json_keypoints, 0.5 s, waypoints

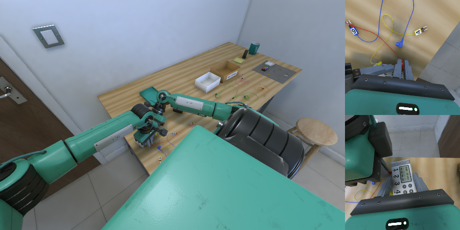R 473 -296 28, -4 77 -64, 100 5 0, 60. L 421 -265 25, -2 1 -100, -7 100 1, 7. Camera 105 -64 642, 42 -51 -75, -77 -64 0
{"right": {"points": [477.9, -388.3, 104.7, 433.0, -298.4, 27.9, 512.5, -294.2, 27.6]}, "left": {"points": [423.7, -266.3, 145.0, 419.9, -251.8, 25.2, 421.7, -278.6, 24.9]}}

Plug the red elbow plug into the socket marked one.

{"right": {"points": [477.5, -388.2, 104.4, 436.2, -298.2, 28.3, 505.8, -294.1, 27.2]}, "left": {"points": [427.0, -265.0, 145.1, 424.5, -253.9, 25.2, 425.9, -274.1, 25.0]}}
